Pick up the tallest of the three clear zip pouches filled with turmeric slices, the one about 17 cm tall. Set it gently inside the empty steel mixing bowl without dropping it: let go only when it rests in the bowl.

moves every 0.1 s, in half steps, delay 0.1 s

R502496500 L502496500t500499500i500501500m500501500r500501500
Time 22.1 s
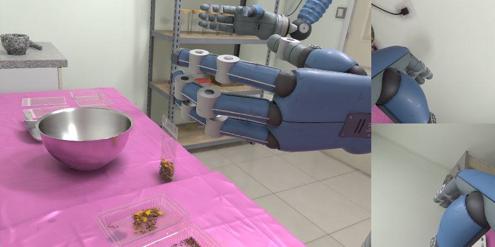C521 R537509555420489441441507580153t526483696i537667699m507668700r478668694e670433578 L524520367439483578580485559154t526517696i537333699m507332700r478331694e596436297

L498498504496500500500t500491502i500509501m500509500r500509500
L494498512490498500500t500489502i500513501m500512500r500512500
L484500522482496500500t500484501i500514501m500512500r500512500
R504498500 L476500534472494500500t500488500i500512500m500512500r500512500
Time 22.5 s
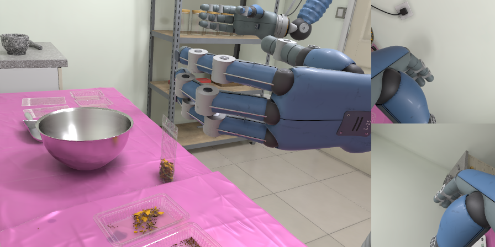C521 R537509555420490441441507580153t526483696i537667699m507668700r478668694e670433578 L523520368439485578580486559143t527510698i537342700m507340700r478340694e596435298

L468502544464492500500t500491499i500511500m500512500r500512500
L464502554460492500500t500489500i500511500m500512500r500512500
L464504560458490498500t500488500i500511500m500512500r500512500
L465504564456490498500t500488500i500511500m500512500r500512500
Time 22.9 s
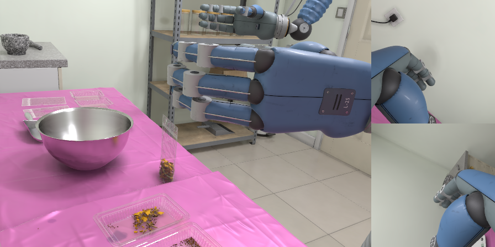C521 R537509555420490441441507580153t526483696i537667699m507668700r478668694e670433578 L517522376436501577577500564109t527493698i537359700m507357700r478356694e593430309

L465504568456490496500t500490500i500511500m500512500r500512500
L465504572456490496500t500490500i500512500m500512500r500512500e489456636
L469506576456490494500t500490500i500512500m500512500r500512500e495458642
L471510580456490494500t500491500i500511500m500512500r500511500e501460648
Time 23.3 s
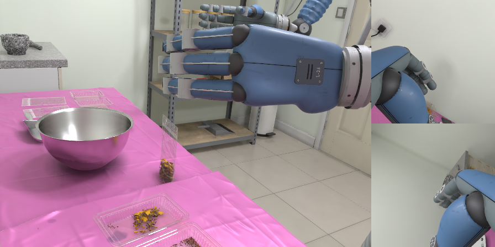C521 R537509555420490441441507580153t526483696i537667699m507668700r478668694e670433578 L510525387431522569573516567081t527479698i537374700m507372700r478372694e590423328

L473512584456492492500t500491500i500505500m500505500r500505500e511464650
L475514586456492490500t500502500i500501500m499500500r500504500e519468652
R502496498 L479518590458492488500t500494499i500506499m500503499e527472652
L485520594458492486500t500498500i500501500m500502500
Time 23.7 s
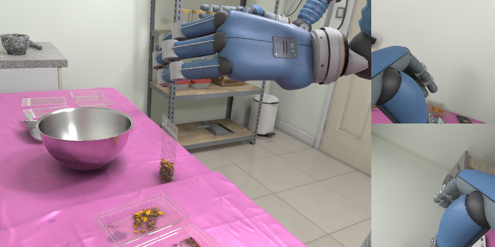C521 R537510556420489441441507580153t526483696i537667699m507668700r478668694e670433578 L505529401429542557570530565067t527473698i537381700m507379700r478380694e592416353

L491528598458494484500t500491499i500505499
L495530602458494484500t501482497i500508498m500505499
L499536602458496482500t499500500i500498500m500501500
L505540606460496480500t499505501e545512632
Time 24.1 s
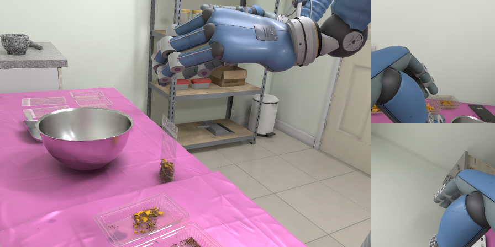C521 R537510556420489441441508580153t526483696i537667699m507668700r478668694e670433578 L503535417432560541570539559047t527459696i537389698m507384699r478381694e599412379

L513548606460498478500e525520598
L519552608462500476500e496530562
L525560606464502474500m500499500e474540542
L527564604466504474500e458550528
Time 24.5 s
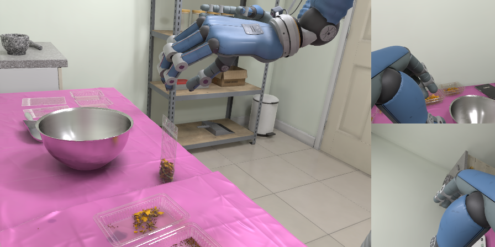C521 R537510556420489441441507580153t526483696i537667699m507668700r478668694e670433578 L505543433439575525574543552060t526468698i537382699m507383699r478381694e606414398

L533568596468506474500e448558520
L535566582470506474500e442562514
L532556562476508478500e454552516
L526544544482508482500
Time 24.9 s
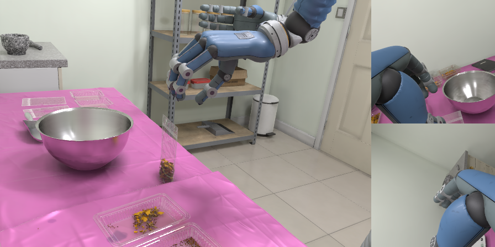C521 R537510556420490441441508580153t526483696i537667699m507668700r478668694e670433578 L510556449451587508580541543060t526468698i537382699m507382699r478381694e599422403

L518530526490506488500
hold
hold
hold
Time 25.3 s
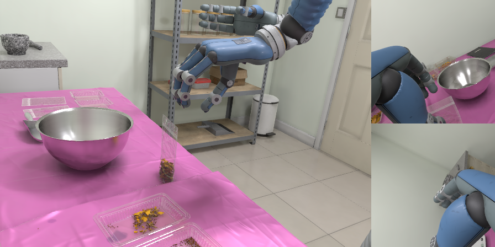C521 R537510556420490441441507580153t526483696i537667699m507668700r478668694e670432578 L514563455459591501585538537060t526468698i537382699m507382699r478381694e597427406

L502496496
hold
hold
L502494496
hold
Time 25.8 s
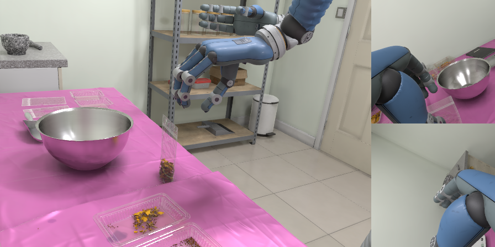C521 R537510556420489441441507580153t526483696i537667699m507668700r478668694e670432578 L514563455459591502585537537060t526468698i537382699m507382699r478381694e596427406

hold
L502496496
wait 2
L488498490t501495500i500504500m500505500r500505500
L472504484
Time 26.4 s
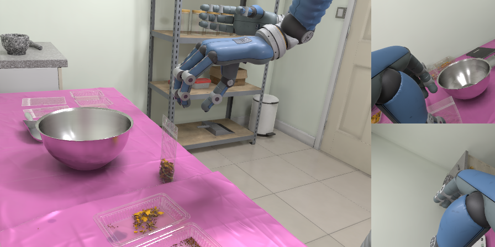C521 R537510556420489441441507580153t526483696i537667699m507668700r478668694e670432578 L514563455459591502585537537060t526468698i537382699m507382699r478381694e597426405

L452518474500500498500t500495500i500504500m500505500r500505500
L442532470t500496500i500504500m500504500r500504500
L442552468t500501500i500499500m500499500
L450564474t501493499i500503500m500502500
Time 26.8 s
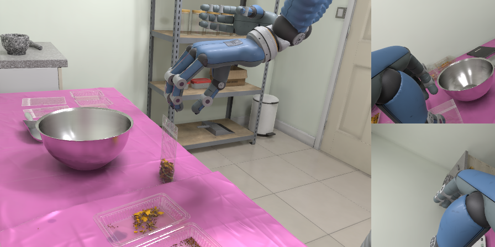C521 R537510556420490441441507580153t526483696i537667699m507668700r478668694e670432578 L508565452460592501585537537050t526463698i537387699m507388699r478387694e593429403

L466570480t500498500
L480564486t500492499i500505500
L490552490t499501500i500501500
L496538494t500494499i500504500m500502500
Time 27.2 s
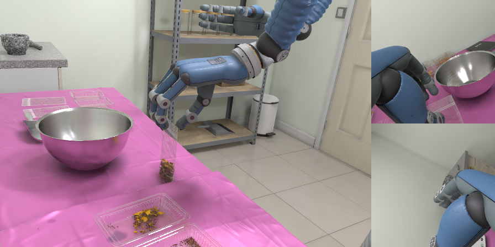C521 R537510556420490441441508580153t526483696i537667699m507668700r478668694e670432578 L500577449461592501586536537043t527458698i537390699m507390699r478389694e586438404

L500524496t500503501i500499500m500501500
hold
Lm500499500
Lt500502500
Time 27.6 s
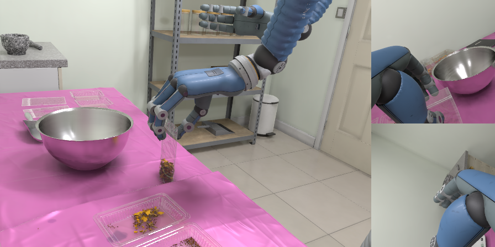C521 R537510556420490441441507580153t526483696i537667699m507668700r478668694e670432578 L499582448460592502585537537042t527458698i537391699m507391699r478389694e584442406

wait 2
Lt500495500i500504500m500505500r500505500
hold
Li500504500r500505500
Lt500496500i500504500m500505500r500505500
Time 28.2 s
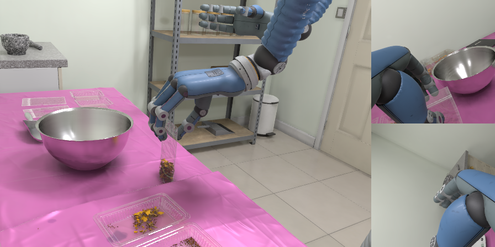C521 R537510556420489441440507580153t526483696i537667699m507668700r478668694e670432578 L499582448460592502585537537037t527456698i537393700m507394699r478393694e584442406

Lt500496500i500504500r500505500
Lt500496500i500504500m500505500r500505500
Lt500496500i500504500m500505500r500505500
Lt500496500i500504500m500505500r500505500
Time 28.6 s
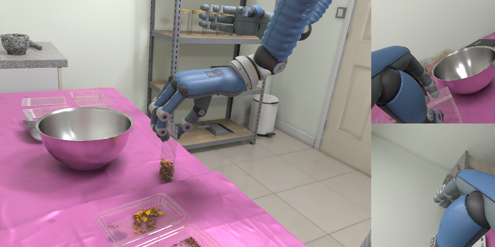C521 R537510556420489441441507580153t526483696i537667699m507668700r478668694e670432578 L499582448460592502585537537028t527452698i537398700m507399699r478399694e584442406

Lt500496500i500504500m500505500r500505500
Lt500496500i500504500m500505500r500505500
Lt499496500i500504500m500505500r500505500
Lt499496500i500505500m500505500r500505500
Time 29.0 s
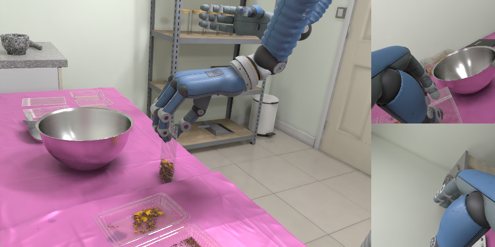C521 R537510556420489441441507580153t526483696i537667699m507668700r478668694e670432578 L499582448460592502585537537019t527448698i537402700m507404699r478404694e584442406

Lt500496500i500505500m500505500r500505500
Lt500495500i500505500m500505500r500505500
Lt500495500i500505500m500505500r500505500
Lt500495500i500505500m500505500r500505500
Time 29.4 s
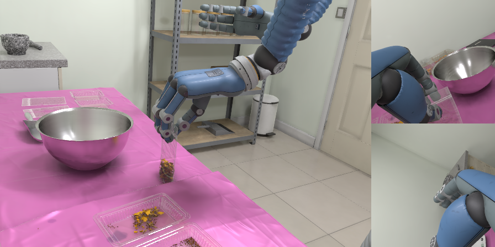C521 R537510556420489441441507580153t526483696i537667699m507668700r478668694e670432578 L499582448460592502585537537007t527442698i537408700m507411700r478411694e584442406

Lt500495500i500505500m500505500r500505500
Lt500495500i500505500m500505500r500505500
Lt500495500i500506500m500504500
Lt500494500i500507500
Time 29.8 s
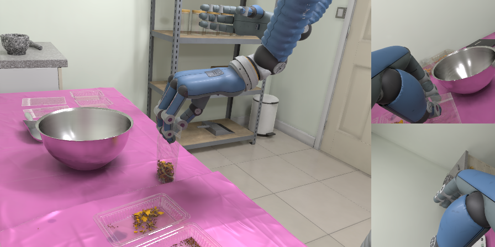C521 R537510556420489441441507580153t526483696i537667699m507668700r478668694e670432578 L499582448460592502585537537000t527437698i537413700m507417700r478417694e584442406

Lt500497499i500504499
Lt501491498i500507498m500502499
Lt501486496i500509497m500503499
Lt502483495i500508497m500503498
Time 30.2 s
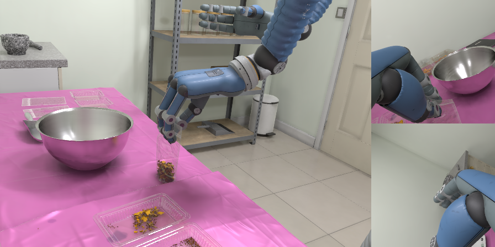C521 R537510556420489441441507580153t526483696i537667699m507668700r478668694e670432578 L499582448460592502585537537000t526439700i537417701m507420700r478419694e584442406

hold
hold
hold
hold
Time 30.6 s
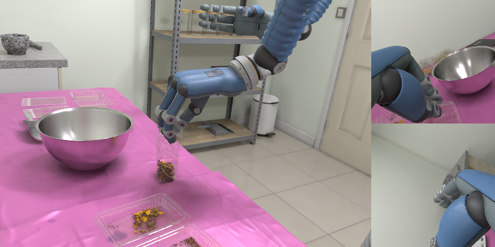C521 R537510556420489441441507580153t526483696i537667699m507668700r478668694e670432578 L499582448460592502585537537000t526439700i538417701m507421699r478419694e584442406

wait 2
L500484496
L500468496
L500446496
L502432498
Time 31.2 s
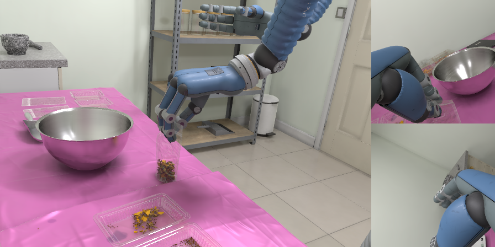C521 R537510556420489441440507580153t526483696i537667699m507668700r478668694e670432578 L499581448460592502585537537000t526439700i538417700m507421699r478419694e584441405

L502412498
L502398498
L500384498
L498378498500500502500
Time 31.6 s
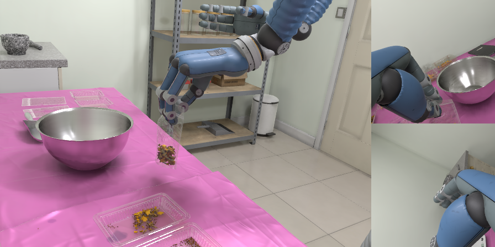C521 R537510556420489441440507580153t526483696i537667699m507668700r478668694e670433578 L499568448460592502585537537000t526439700i538417700m507421699r478419694e589432401

L482380502
L462390508
L430416517500498502500
L406444521
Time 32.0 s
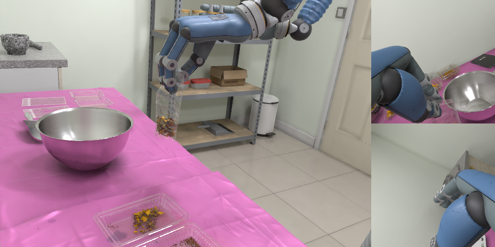C521 R537509556420489441440507580153t526483696i537667699m507668700r478668694e670433578 L497548449459591502585538537000t526439700i538417700m507421699r478419694e596421394

L390470523500498504500
L382486525500500506500
L382494527500500508500
L382496527
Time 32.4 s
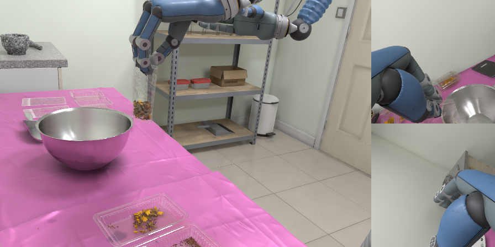C521 R537510556420490441441508580153t526483696i537667699m507668700r478668694e670432578 L479541453459591500585538538000t526439700i538417700m507421699r478419694e591426394

L382498527502500508500
L382498525502500510500
L390508525
L400518521502500510500
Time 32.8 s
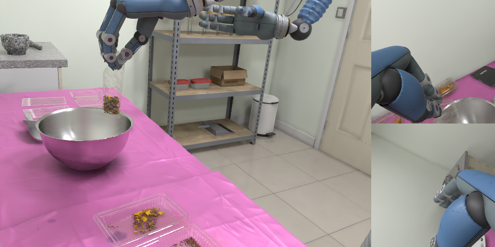C521 R537510556420490442441508580153t526483696i537667699m507668700r478668694e670432578 L459541458459591499584539538000t526439700i538417700m507421699r478419694e582439398

L422532517
L446542510
L470544506
L488538502
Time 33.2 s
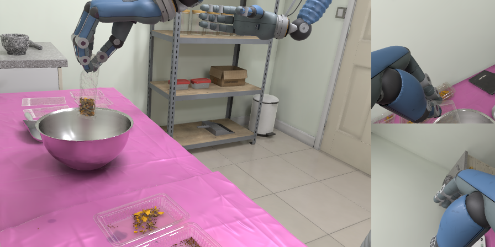C521 R537510556420490442441508580153t526483696i537667699m507668700r478668694e671432578 L444544462457590499583540539000t526439700i538417700m507421699r478419694e575455402

L498524500
L502510498500500506500
L502500496500500504500
L502498496
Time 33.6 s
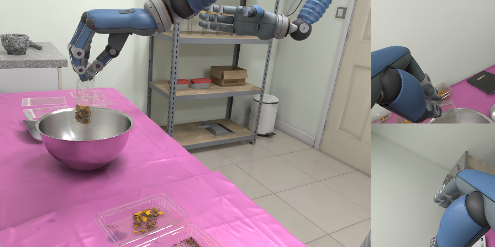C521 R537510556420489441441507580153t526483696i537667699m507668700r478668694e671432578 L441550463455589500582542539000t526439700i538417700m507421699r478419694e574459404

hold
hold
hold
hold
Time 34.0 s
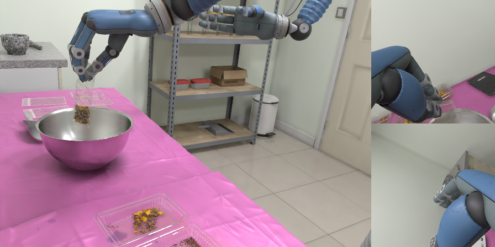C521 R537510556420489441441507580153t526483696i537667699m507668700r478668694e671432578 L441551463454589499582543539000t526439700i538417700m507421699r478419694e574459404

L504498496
hold
hold
hold
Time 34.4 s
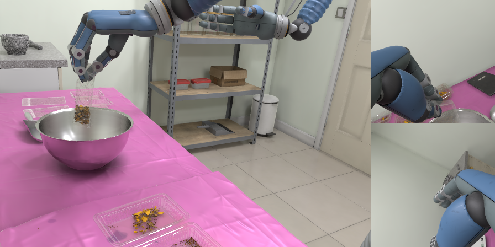C521 R537510556420489441441507580153t526483696i537667699m507668700r478668694e671432578 L441551463454589499582543539000t526439700i538417700m507421699r478419694e574459404

hold
hold
hold
hold
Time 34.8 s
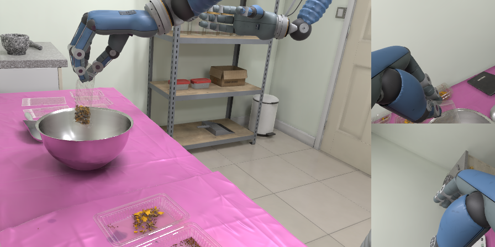C521 R537510556420489441441507580153t526483696i537667699m507668700r478668694e671432578 L441551463454589499582543539000t526439700i538417700m507421699r478419694e574459404

L504510496
L504526494
L506548494
L506564494502500500500
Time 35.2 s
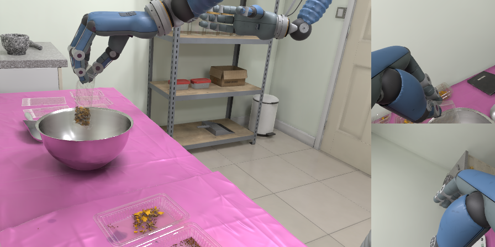C521 R537510556420489441441507580153t526483696i537667699m507668700r478668694e671432578 L441552462454589499582542539000t526439700i538417700m507421699r478419694e574460405

L508576494
L506578494
L506576494
L504568496
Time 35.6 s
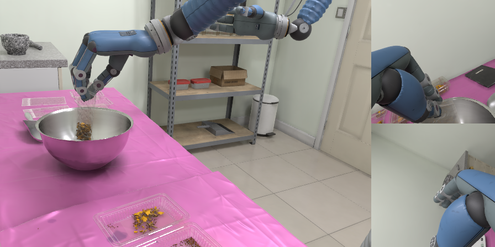C521 R537510556420490441441507580153t526483696i537667699m507668700r478668694e671432578 L442565462454589500582542539000t526439700i538417700m507421699r478419694e572467406

L504560496
L506554498
L504544498
L504534498
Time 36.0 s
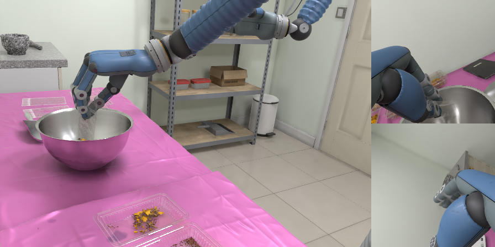C521 R537510556420490441441507580153t526483696i537667699m507668700r478668694e671432578 L442577462454589500582542539000t526439700i538417700m507421699r478419694e571475408

L502524496
L504518496
hold
L502502496
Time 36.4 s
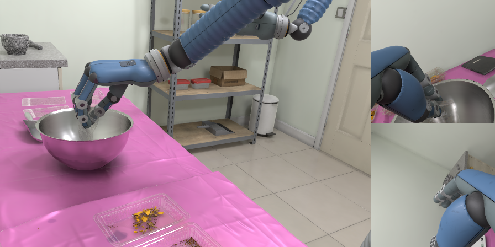C521 R537510556420490441441507580153t526483696i537667699m507668700r478668694e671432578 L442582462454589500582542539000t526439700i538417700m507421699r478419694e571479408

L502498496
hold
hold
hold
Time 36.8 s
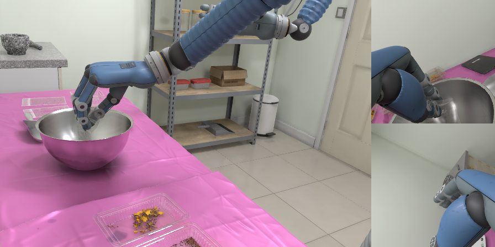C521 R537510556420489441441507580153t526483696i537667699m507668700r478668694e671432578 L442583462454589500582542539000t526439700i538418700m507421699r478419694e571480408

Lt502485495i499502499m500500499r500499500
Lt501498498i499494500m500488501r499488501
Lt501518499i500475500m500475501r499472501
Lt502525500i500469499m500470501r500466500
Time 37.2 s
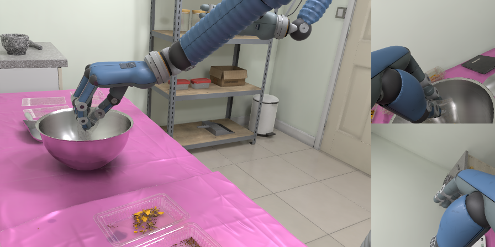C521 R537510556420489441441507580153t526483696i537667699m507668700r478668694e671432578 L442583462454589500582542539000t525438699i537416701m507419698r478416694e571480408

Lt500530500m501480499
Lt500517499i500485499m500483500r501487499
hold
Lt500502500
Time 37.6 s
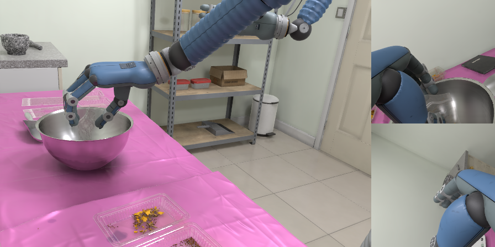C521 R537510556420489441441507580153t526483696i537667699m507668700r478668694e671432578 L442583462454589500582542539054t526467698i537385700m507389699r478383694e571480408

hold
hold
L504492496
L510482496
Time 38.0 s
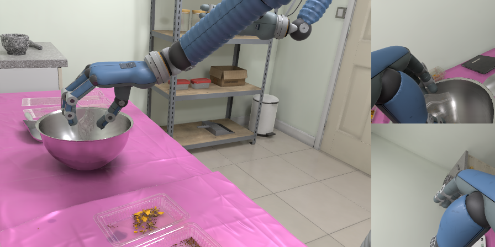C521 R537510556420489441441507580153t526483696i537667699m507668700r478668694e671432578 L442583462454589500582542539061t526469698i537382700m507382699r478381694e571480408

L518468496
L526452496e508470504
L534438494e512454504
L542424492
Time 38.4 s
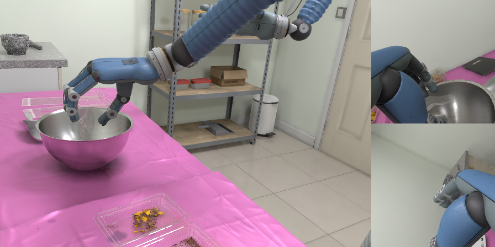C521 R537510556420489441440507580153t526483696i537667699m507668700r478668694e671432578 L444579462454589500582542539061t526469698i537382700m507382699r478381694e571474408

L550410488
L556400480
L562394474
L564394467
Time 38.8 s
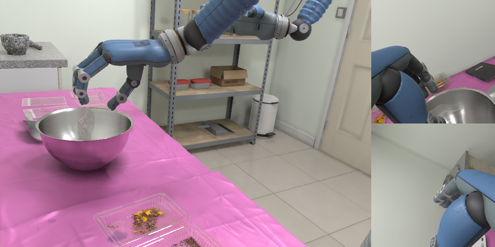C521 R537510556420489441440507580153t526483696i537667699m507668700r478668694e671433578 L450568461453588501582543539061t526469698i537382700m507382699r478381694e576458406

L564398463
L558408462
L550424462
L538442468
